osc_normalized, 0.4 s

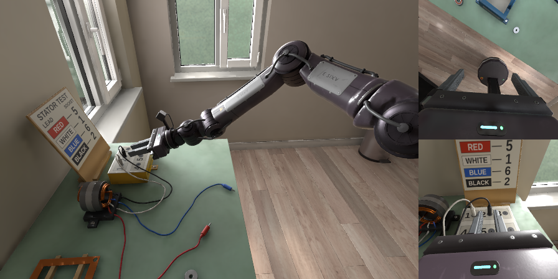R 484 -768 81, 84 -45 -31, -46 -89 5, 24. L 466 120 280, 0 0 -100, 0 -100 0, 110. Base. Camera 549 -98 534, -39 -74 -56, -88 47 -1

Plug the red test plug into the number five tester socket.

[-0.207, 0.296, 0.171, 0.002, 0.382, 0.192, 0.56, -0.002, 0.001, 0.001, 0.000, 0.000, 0.000, -1.00, 0.000, 0.000, 0.000]
